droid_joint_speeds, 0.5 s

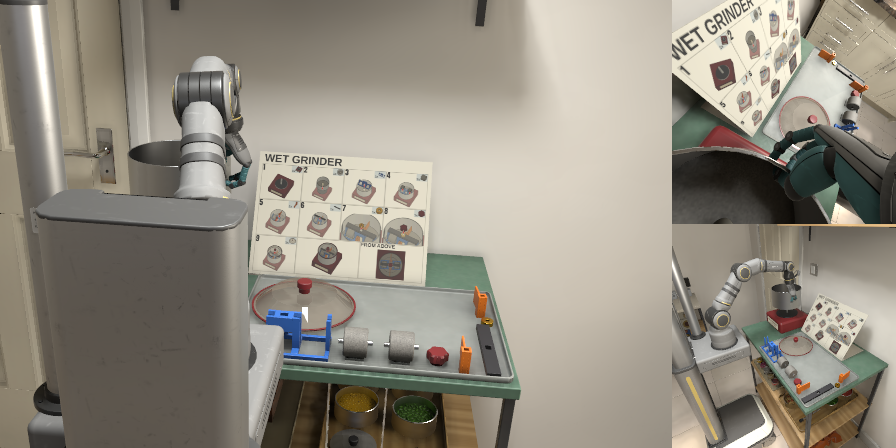R joints -14 35 -7 65 0 77 114, 577 95 1060, 21 52 -83, -17 -81 -56, 2, tips 15 38 99, 27 50 102, 1 55 101. Torso joints 579. Base. Camera -789 -238 1506, 93 6 -37, 8 -100 4

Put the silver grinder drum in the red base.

[0.00, 0.01, 0.00, 0.07, 0.00, -0.07, 0.00, 1.00, 0.000, 0.000, 0.000, 0.000, 0.000, 0.000, 0.000, 0.000, 0.000, 0.000, 0.000, 0.000, 0.000]
